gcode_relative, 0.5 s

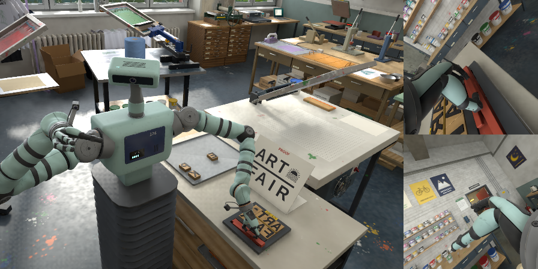R 396 -347 677, 88 48 3, 44 -82 35, 81, tips 13 -10 103, 18 89 104, 3 90 105. L 466 303 30, 7 0 -100, -100 -2 -7, 22, tips 13 -15 91, 14 -63 91, 5 -37 53. Base. Camera 1043 -560 1083, -65 58 -49, 63 77 9

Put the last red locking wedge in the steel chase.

T2 G91 G1 X-13.8 Y-1.2 Z-1.6 A0.0 B0.0 C0.0 S7.0
